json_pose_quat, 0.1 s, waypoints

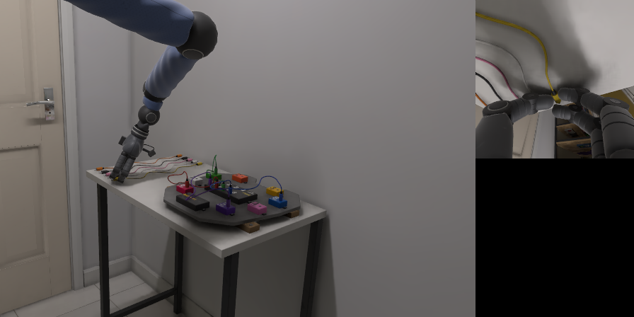R 699 -104 829, -27 36 -90, -80 -59 1, 1, tips 0 -13 158, 15 14 158, -15 7 157. Base. Camera -452 -1096 1335, 88 39 -27, 42 -91 6
{"arm": {"position": [0.699, -0.104, 0.829], "rotation": [0.101, -0.869, 0.439, 0.206], "gripper": 0.001, "thumb": [0.000, -0.013, 0.158], "index": [0.015, 0.014, 0.158], "middle": [-0.015, 0.007, 0.157]}, "base": [0.000, 0.000, 0.000]}

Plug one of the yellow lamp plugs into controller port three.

{"arm": {"position": [0.699, -0.104, 0.827], "rotation": [0.101, -0.872, 0.433, 0.205], "gripper": 0.000, "thumb": [0.000, -0.008, 0.155], "index": [0.015, 0.010, 0.158], "middle": [-0.015, 0.007, 0.158]}, "base": [0.000, 0.000, -0.001]}
